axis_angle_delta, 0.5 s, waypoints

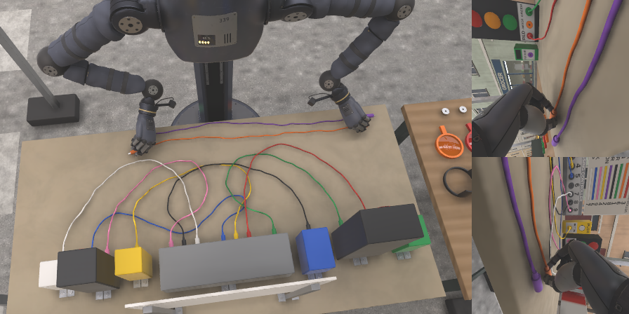R 283 -306 11, 31 -67 -68, 93 34 9, 3, tips 12 35 124, 15 61 126, 6 44 74, -10 40 66, -21 39 60. L 268 519 11, 7 73 -68, -100 1 -9, 2, tips 12 -34 125, 16 -60 126, 6 -43 74, -10 -40 66, -21 -39 59. Base. Camera 867 -47 1274, -38 6 -92, 11 99 2

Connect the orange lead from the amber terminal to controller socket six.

right position: 2.6 0.7 3.0; rotation: 0.31 0.93 0.18 0.1; gripper: 0.0; thumb: 0.3 1.1 -0.4; index: 0.1 -1.1 -0.3; middle: 0.0 0.0 -0.5; ring: 0.0 0.0 -0.5; little: 0.1 0.1 -0.5
left position: 0.9 -0.6 3.5; rotation: 0.11 0.09 -0.99 6.4; gripper: 0.0; thumb: 0.4 -1.1 -0.3; index: 0.2 1.0 -0.3; middle: 0.0 0.0 -0.5; ring: 0.0 0.0 -0.5; little: 0.1 0.0 -0.4
base: 0.0 0.0 0.0
